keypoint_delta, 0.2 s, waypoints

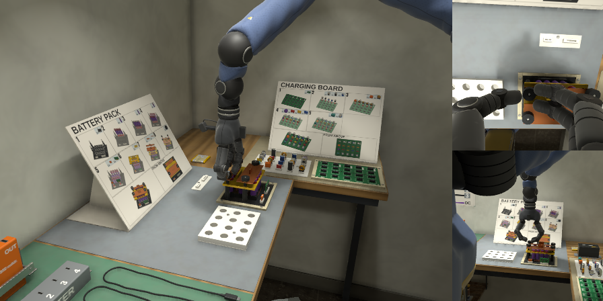R 10 433 946, 0 100 3, 33 -3 94, 19, tips 0 -21 158, 15 20 160, -15 20 160. Base. Camera 1320, 0 35 94, 100 -1 0

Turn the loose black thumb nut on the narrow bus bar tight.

R500501500528499505474499494t500501500i500500500m500500500 B500500500
